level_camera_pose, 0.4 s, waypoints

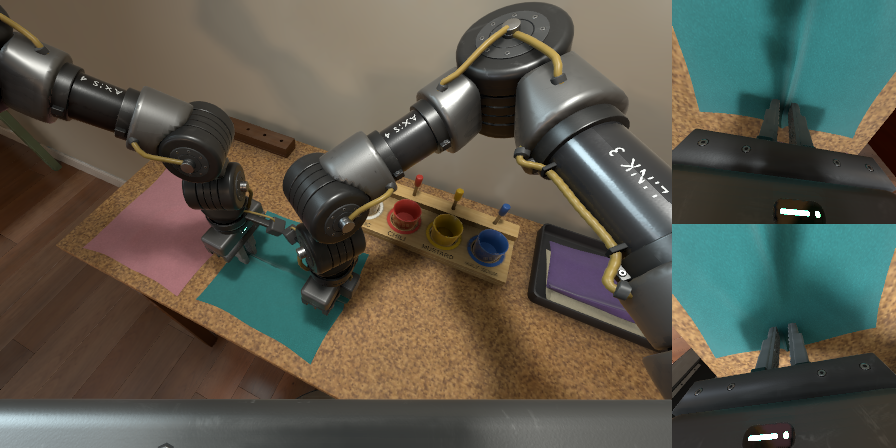R -8 576 225, 0 100 0, 47 0 88, 14. L -179 577 317, 0 100 0, -48 0 -88, 14. Base. Head 0 56. Camera 1440, 0 83 56, 100 0 0
R498644306500600500547500588014 L455644329500600500452500412014 B500500500 E500500

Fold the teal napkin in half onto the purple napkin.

R498644306500600500547500588009 L455645329500600500452500412008 E505498
